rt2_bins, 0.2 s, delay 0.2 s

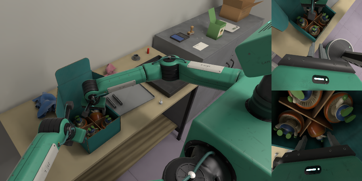R 671 116 93, 17 -14 -97, 72 69 2, 73. L 515 285 215, 27 -46 -85, -86 -51 0, 14. Base. Camera 31 467 906, 52 -52 -68, -68 -74 4

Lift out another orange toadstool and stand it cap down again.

0 128 129 123 128 129 131 85 128 128 128 128 128 128 222 128 128 128
